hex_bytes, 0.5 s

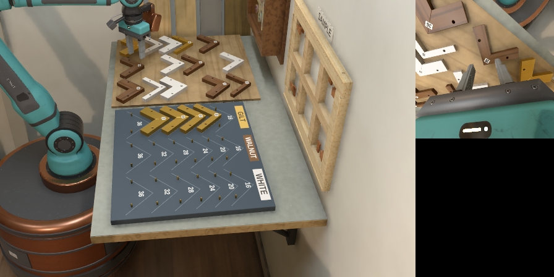R -252 865 1573, 0 100 -1, -78 1 62, 46. Camera 946, 0 62 78, 100 0 0

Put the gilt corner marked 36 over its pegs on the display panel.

523BE789E7FE80081D959
